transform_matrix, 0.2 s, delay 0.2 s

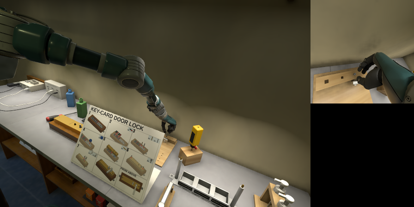R 600 -504 80, -1 -2 -100, 72 -69 0, 12, tips 15 33 124, 24 60 125, 6 61 125, -9 41 66, -21 39 59. Base. Camera -179 -702 637, 84 33 -42, 41 -91 11
matrix: 0.692 0.722 -0.008 0.600 0.722 -0.692 -0.015 -0.504 -0.016 0.005 -1.000 0.080; gripper: 0.012; thumb: 0.015 0.033 0.124; index: 0.024 0.060 0.125; middle: 0.006 0.061 0.125; ring: -0.009 0.041 0.066; little: -0.021 0.039 0.059
base: 0.000 0.000 0.000

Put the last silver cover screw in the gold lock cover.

matrix: 0.707 0.708 -0.001 0.604 0.707 -0.707 -0.009 -0.504 -0.007 0.006 -1.000 0.071; gripper: 0.013; middle: 0.006 0.060 0.125
